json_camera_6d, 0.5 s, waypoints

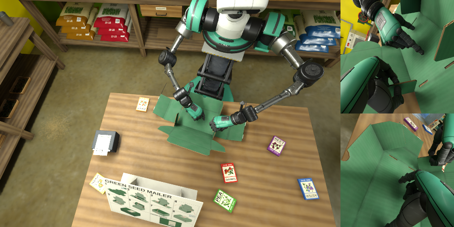R 160 11 1067, 4 41 91, 86 45 -24, 72, tips 15 -13 122, 17 105 124, 6 43 74, -10 40 66, -21 39 60. L 257 93 969, -15 68 72, 96 28 -6, 0, tips 17 -37 107, 19 -51 108, 6 -45 63, -10 -43 56, -22 -42 51. Base. Camera 1778, -4 -41 -91
{"right": {"position": [0.160, 0.011, 1.067], "rotation": [0.510, -0.793, 0.335, 0.859, 0.450, -0.243], "gripper": 0.072, "thumb": [0.015, -0.013, 0.122], "index": [0.017, 0.105, 0.124], "middle": [0.006, 0.043, 0.074], "ring": [-0.010, 0.040, 0.066], "little": [-0.021, 0.039, 0.060]}, "left": {"position": [0.257, 0.093, 0.969], "rotation": [0.246, -0.679, 0.692, 0.957, 0.282, -0.064], "gripper": 0.000, "thumb": [0.017, -0.037, 0.107], "index": [0.019, -0.051, 0.108], "middle": [0.006, -0.045, 0.063], "ring": [-0.010, -0.043, 0.056], "little": [-0.022, -0.042, 0.051]}, "base": [0.000, 0.000, 0.000]}

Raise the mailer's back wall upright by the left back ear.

{"right": {"position": [0.157, 0.015, 1.078], "rotation": [0.509, -0.795, 0.330, 0.860, 0.456, -0.228], "gripper": 0.057, "thumb": [0.013, -0.008, 0.123], "index": [0.015, 0.091, 0.127], "middle": [0.006, 0.043, 0.074], "ring": [-0.010, 0.040, 0.066], "little": [-0.021, 0.039, 0.060]}, "left": {"position": [0.269, 0.073, 1.002], "rotation": [0.231, -0.540, 0.809, 0.947, 0.316, -0.060], "gripper": 0.000, "thumb": [0.019, -0.046, 0.101], "index": [0.022, -0.041, 0.101], "middle": [0.006, -0.045, 0.063], "ring": [-0.010, -0.044, 0.056], "little": [-0.021, -0.041, 0.052]}, "base": [0.000, 0.000, 0.001]}
